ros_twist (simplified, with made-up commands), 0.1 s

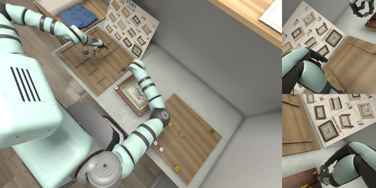R 557 62 89, 0 0 -100, 87 48 0, 10, tips 13 23 105, 13 55 105, 6 36 62. L 451 289 158, 0 0 -100, -98 18 0, 60, tips 13 10 103, 13 -89 104, 5 -36 62. Base. Camera 183 -228 871, 31 18 -93, 68 -73 8

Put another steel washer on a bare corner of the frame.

right_twist: {linear: {x: -0.006, y: 0.000, z: 0.004}, angular: {x: 0.00, y: 0.00, z: 0.00}}
right_gripper: {position: 0.008}
right_thumb: {thumb_x: 0.000, thumb_y: 0.000, thumb_z: 0.000}
right_index: {index_x: 0.000, index_y: 0.000, index_z: 0.000}
right_middle: {middle_x: 0.000, middle_y: 0.000, middle_z: 0.000}
left_twist: {linear: {x: -0.006, y: 0.000, z: 0.003}, angular: {x: 0.00, y: 0.00, z: 0.00}}
left_gripper: {position: 0.061}
left_thumb: {thumb_x: 0.000, thumb_y: 0.000, thumb_z: 0.000}
left_index: {index_x: 0.000, index_y: 0.000, index_z: 0.000}
left_middle: {middle_x: 0.000, middle_y: 0.000, middle_z: 0.000}
cmd_vel: {linear: {x: 0.000, y: 0.000}, angular: {z: 0.00}}
